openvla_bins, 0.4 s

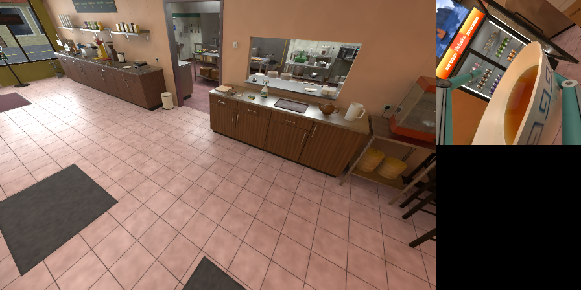R -465 995 52, -74 45 -49, 4 76 65, 139, tips 0 -76 199, 66 38 200, -66 38 200. Base. Head -143 38. Camera 986, 1 -79 -61

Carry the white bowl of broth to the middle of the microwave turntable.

128 128 128 128 128 128 182 128 128 128 128 128 128 128 128 128 108 126 129 128 128
